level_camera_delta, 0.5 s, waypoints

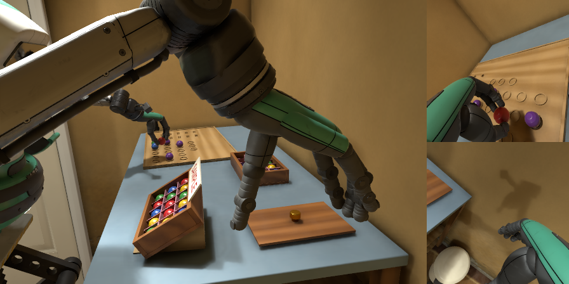R 76 160 285, 0 100 0, 97 0 23, 96, tips 15 -12 123, 21 106 124, 4 106 125, -13 107 122, -28 104 102. L -212 293 1087, 14 97 18, -57 23 -79, 24, tips 15 -28 124, 24 -67 125, 6 -66 125, -10 -40 61, -21 -40 55. Base. Camera 377, -1 28 96, 100 5 0

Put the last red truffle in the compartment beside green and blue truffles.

R501501500i500500500r500500500 L612492447500466501485t500492499i500503500m500503499r500498497l500499498 B500500500
